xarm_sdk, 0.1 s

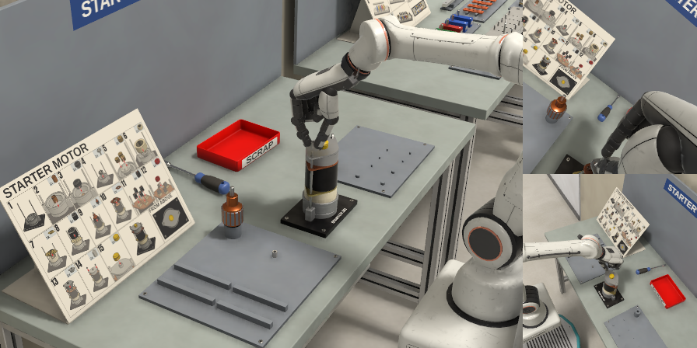R 504 -40 225, 0 0 -100, 100 2 0, 0, tips 21 54 176, 23 80 178, 9 63 90, -14 58 81, -31 59 73. Base. Camera -232 1410 1109, 44 -74 -51, -86 -52 0
arm.set_servo_cartesian([504.0, -40.4, 225.1, 180.0, -0.2, 91.0])
arm.set_gripper_position(0)
arm.move_thumb(21.3, 53.9, 176.3)
arm.move_index(23.2, 79.9, 177.8)
arm.move_middle(9.5, 63.1, 90.3)
arm.move_ring(-13.7, 58.2, 80.8)
arm.move_little(-30.9, 58.8, 72.8)
base.move(0.0, 0.0, 0.0)

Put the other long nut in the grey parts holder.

arm.set_servo_cartesian([504.4, -40.1, 226.5, 180.1, -0.3, 90.9])
arm.move_thumb(22.7, 65.4, 172.3)
arm.move_index(24.9, 68.9, 174.1)
arm.move_middle(9.5, 64.0, 88.6)
arm.move_ring(-14.4, 59.3, 80.3)
arm.move_little(-30.5, 58.9, 72.4)
base.move(0.1, 0.0, 0.0)
